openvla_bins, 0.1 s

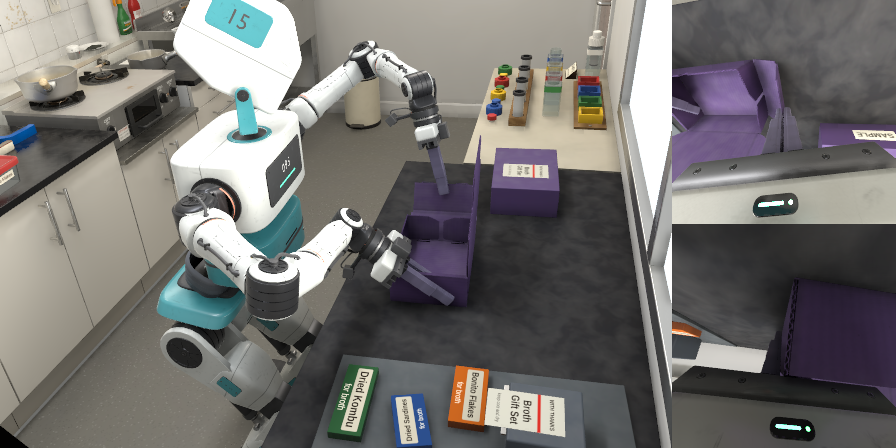R 231 149 1305, 83 56 9, 25 -51 82, 9. L 265 -86 1537, 28 93 24, 26 -31 91, 2. Base. Camera 832, -8 -86 -51

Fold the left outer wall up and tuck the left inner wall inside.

128 128 128 128 128 128 14 124 129 115 139 129 124 0 128 128 128
